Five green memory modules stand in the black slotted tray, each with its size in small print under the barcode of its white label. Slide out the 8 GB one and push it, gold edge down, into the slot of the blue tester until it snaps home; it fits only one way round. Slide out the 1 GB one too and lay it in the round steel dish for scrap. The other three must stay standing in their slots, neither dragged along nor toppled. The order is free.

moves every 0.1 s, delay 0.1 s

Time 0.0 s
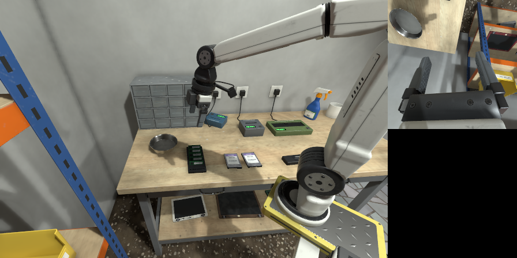C534 R502569369481598509531514406068

hold
R501504502501498499500
R501510505504495497500
R503521510508488494500
R504532515512481491500
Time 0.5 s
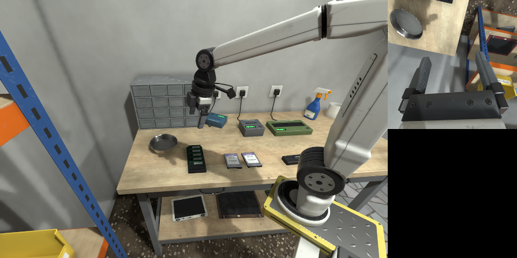C534 R502572370484598512536517408068

R505540519514476488500
R505543521514473487500
R506544521512471487500
R506545521510470486500
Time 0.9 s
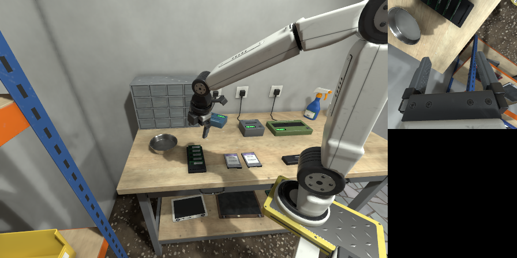C534 R504588378494596526569523431068

R505545521509470486500
R504544520507470487500
R504543519505470488500
R504544519503471489500
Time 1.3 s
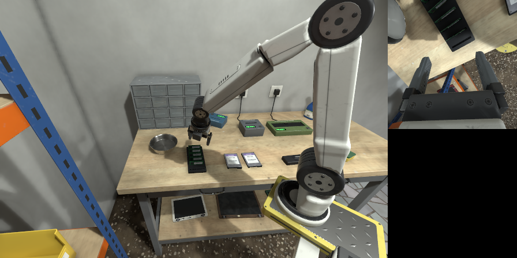C534 R506607387499593536595513471068

R504542516502475491500
R503537513501480493500
R502532508501487496500
R500527504500494498500
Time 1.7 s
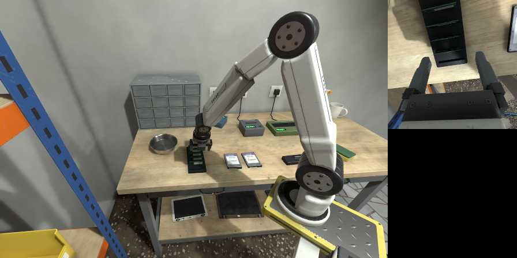C534 R508624393498593537600501504068

R500520501500498500500
R500512500
R500506500
hold
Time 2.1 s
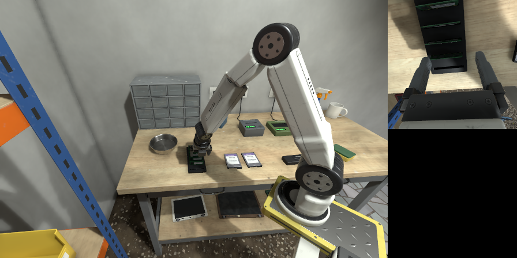C534 R508632394497593537600500508068

hold
R500500500
R500502504
R500504508
R498506514
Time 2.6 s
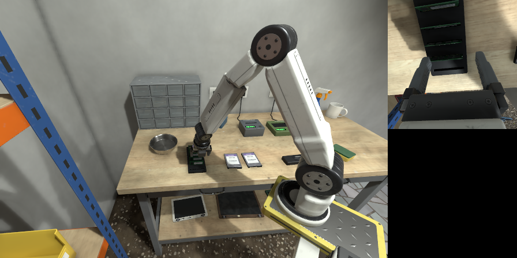C534 R508633395497593537600500508068

R498508518
R499508516
R499505511
R499502506
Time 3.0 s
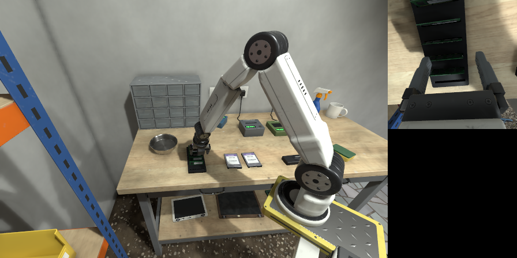C534 R507636401497593537600500508068

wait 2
R500500500
hold
R500500502
R499500505
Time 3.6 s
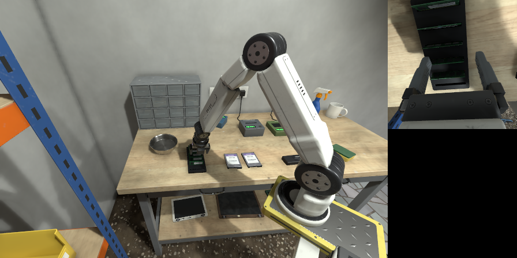C534 R507636402497593537600500508068

R499500512
R499500520
R498500525
R498500527
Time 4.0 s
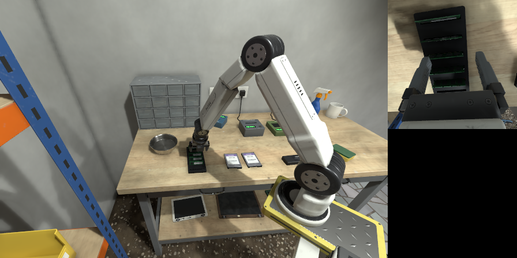C534 R507636408497593537600500508068

R498500523
R499500516
R499500509
hold
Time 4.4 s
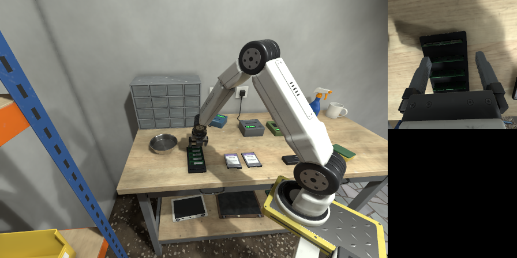C534 R506636416497593537600500507068

hold
hold
R500500503
R499500507
R499500513
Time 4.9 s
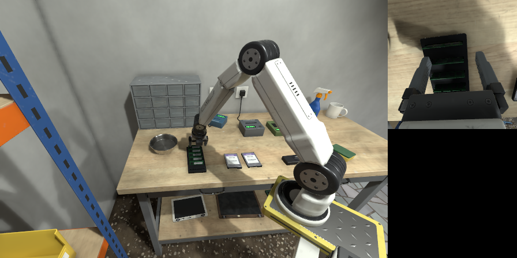C534 R506636417497593537600500508068

R499500516
R499500515
R499500510
R500500505
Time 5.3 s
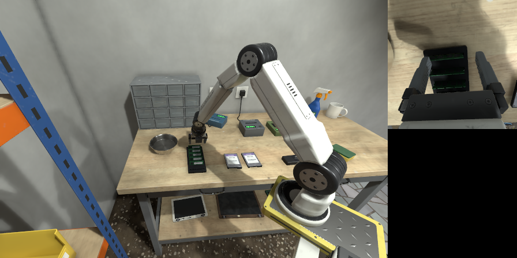C534 R505636423497593537600500507068

R500500502
hold
hold
R500500496
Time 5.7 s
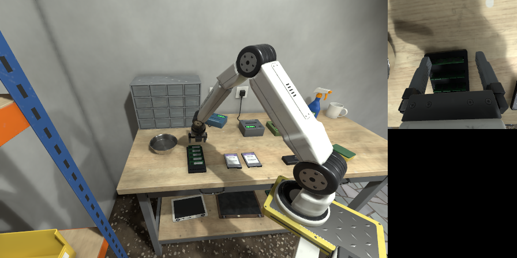C534 R505636424497593537600500508068

R501500491
R501500484
R501500477
R501499474
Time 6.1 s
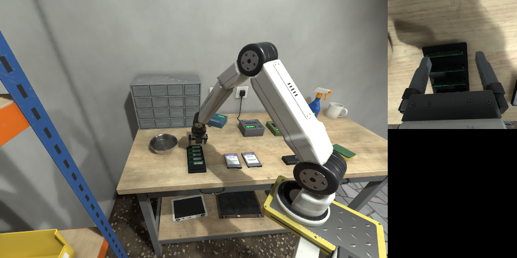C534 R506636420497593537600500508068

R502500475
R502500481
R501500487
R500500494
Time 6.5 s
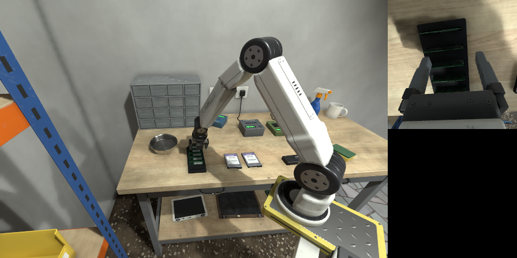C534 R506636410497593537600500508068

hold
hold
R500500500500504499460
R499498500500510499460
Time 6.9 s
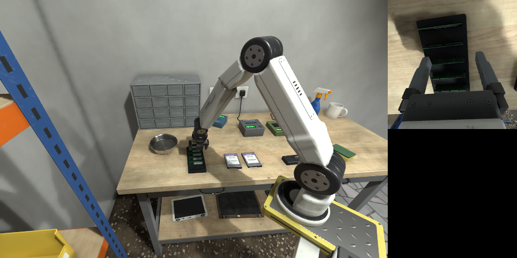C534 R506636409497593537600500507066

R497497499500518500463
R497496499500524500500
R496495498501529500500
R496494498501531500500
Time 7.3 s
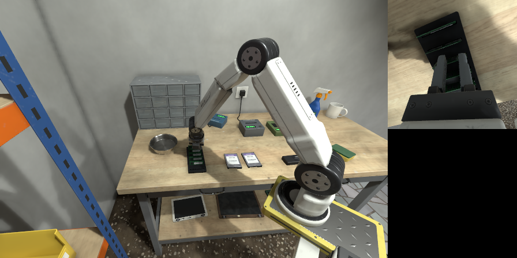C534 R505635409508593537598500479018

R496495498501532500500
R496495498501532499500
R496495497501532499500
R495494497501533499500
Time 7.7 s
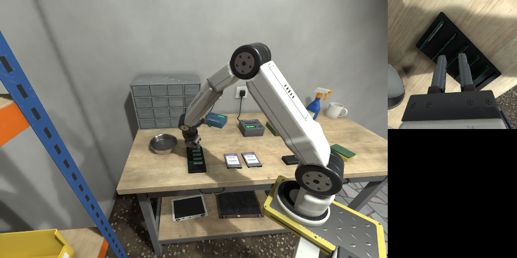C534 R504632408525592531578500437018

R496494497501533499500
R495495497501533499500
R495496497501532499500
R496497497501529498500
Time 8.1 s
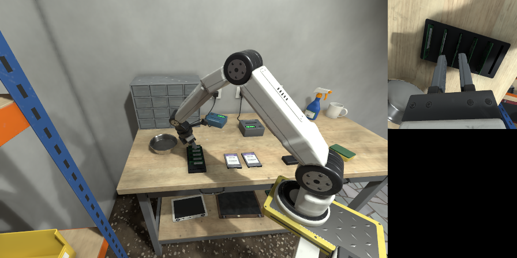C534 R502630407538591517540500408018

R497500497500524498500
R497504498500518498500
R498509499500510499500
R500512500500504500500
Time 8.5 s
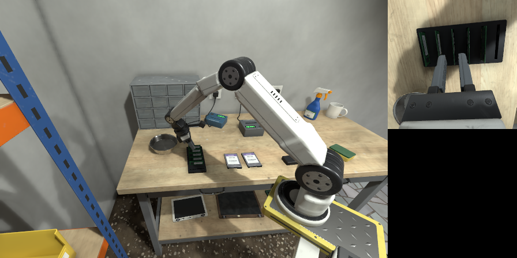C534 R500631406544590504509500400018

R500511500500501500500
R500507500
R499503500
hold
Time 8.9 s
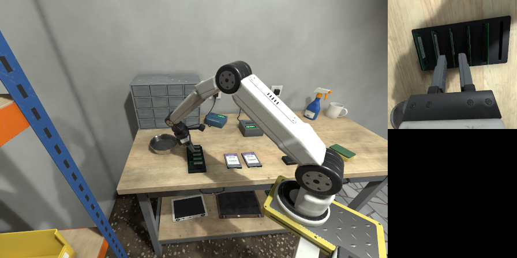C534 R500634406544590503507500400018

R500500500
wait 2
R501502500
R503505500
R505509500
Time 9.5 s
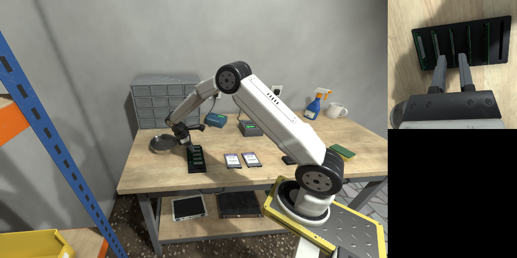C534 R500635406544590503507500400018

R507512500
R507513500
R505512500
R503509501
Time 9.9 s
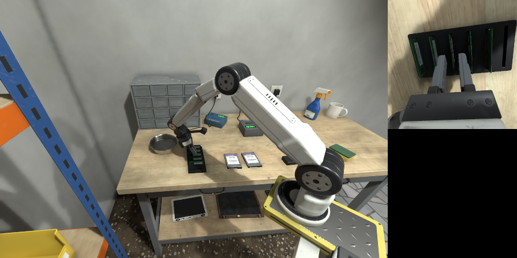C534 R503639406544590503507500400018

R502506501
R501503500
hold
hold
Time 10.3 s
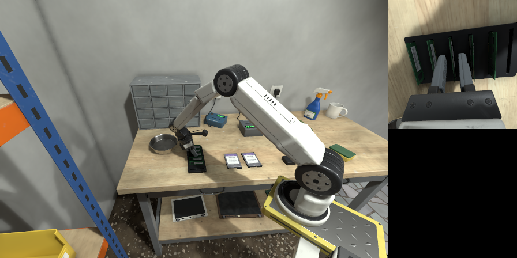C534 R504642406544590503507500400018

R500500500500500500482
hold
hold
hold
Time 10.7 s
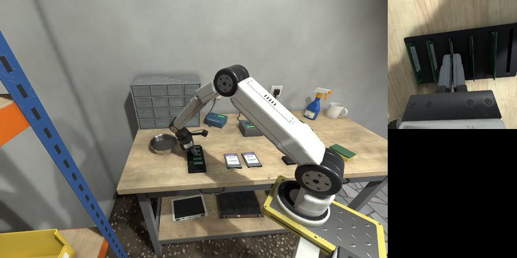C534 R504642406544590503507500400003

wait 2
R500496500
R500491500
R500483500
R500477500
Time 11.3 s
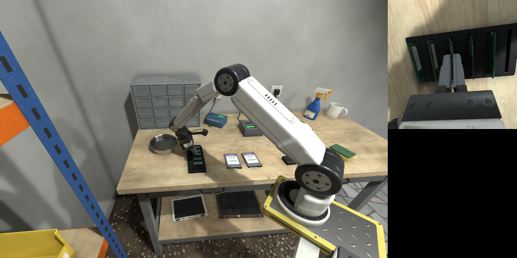C534 R504640406544590503507500400003

R501474502499499501500
R502475504497497501500
R505480509494494502500
R507486515491490504500
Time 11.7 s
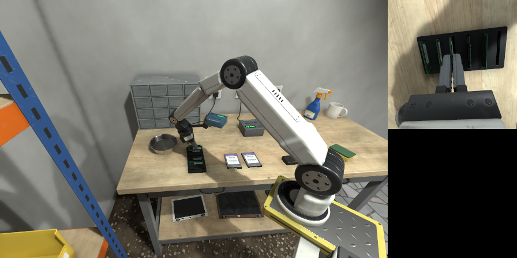C534 R504630407543590502509498400003

R510492521489485507500
R512496526487482509500
R513498528487480510500
R513499528489478511500
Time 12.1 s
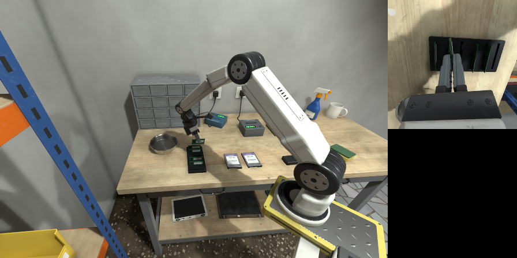C534 R508626415534594496529485405003

R513499529491477511500
R513499529492477512500
R513499529493476512500
R513498529495476512500
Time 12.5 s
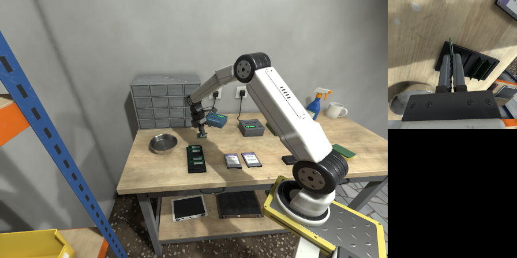C534 R514626427521597491560480423003

R513499529497475512500
R513499529498475512500
R513498529500474512500
R513498530502474512500
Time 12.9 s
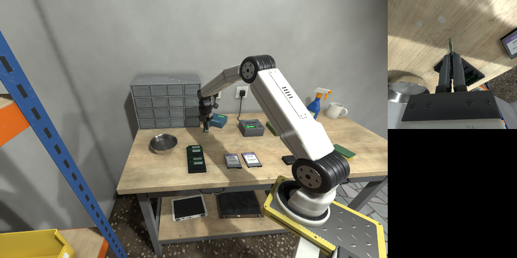C534 R519625439507599490586489450003

R513499530504474512500
R513499530505473511500
R513498530506473510500
R513498530508473509500
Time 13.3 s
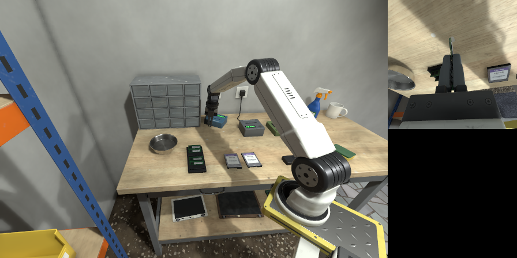C534 R525624451493600495599507485003

R513498530510473509500
R513498530511472508500
R513498530512472507500
R514498530513473506500
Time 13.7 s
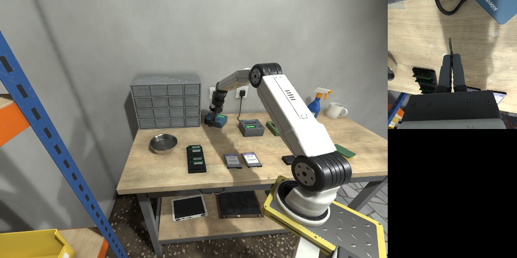C534 R530624464480598502595518526002

R514497531515473505500
R513497531516473505500
R513499530517474503500
R513500528517476502500
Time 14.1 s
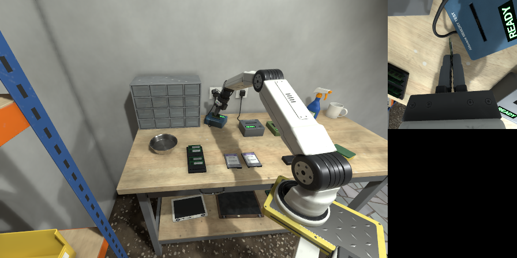C534 R536623477470594512576516564002

R510502522514480501500
R507506516510486500500
R504510509506492500500
R502511504503496500500
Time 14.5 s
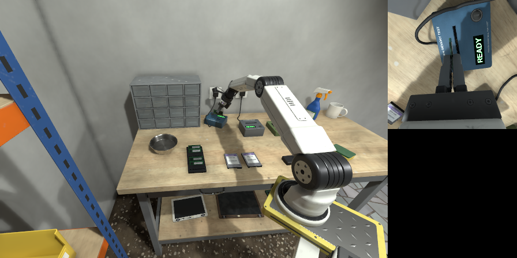C534 R540624486463591521554502584002

R501510501
R500506500
R500503500
hold
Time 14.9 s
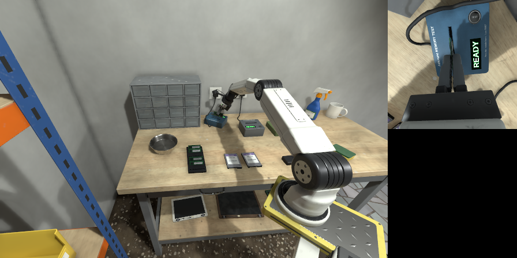C534 R541627487462590522551500586002

hold
hold
R498501501
R497503502
R494505503
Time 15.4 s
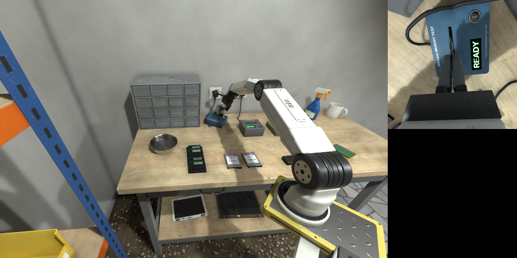C534 R541628488462590522551500586002

R492506504
R492507504
R493508503500499501500
R496508502
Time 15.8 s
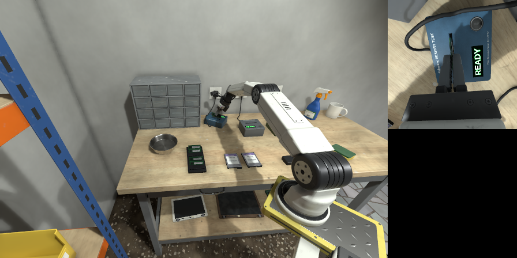C534 R538630489463590522551500586002

R498508501
R500508500
R500509500
R500511500
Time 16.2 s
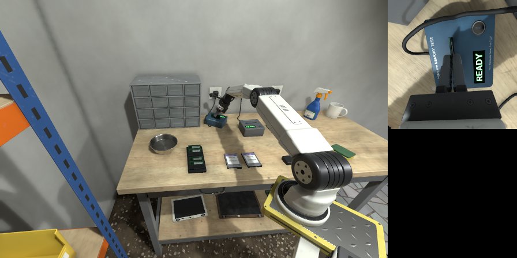C534 R537633490461590522550500587002

R500513500
R500512500
R500509500
hold
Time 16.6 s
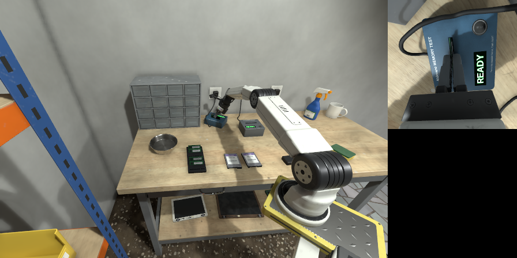C534 R537635490461590522550500587003

hold
R500506500
R500503500
R500501500
R500499500
hold
hold
R500499500500500500515
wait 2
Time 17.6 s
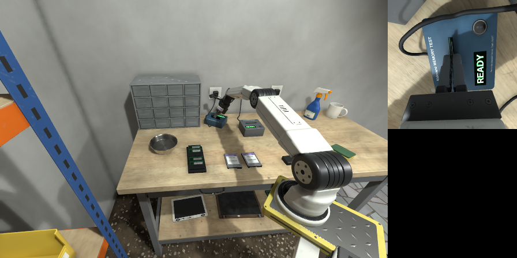C534 R537635490462590522550500587009

hold
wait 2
R500496500
R500491500
R500484499500501500500
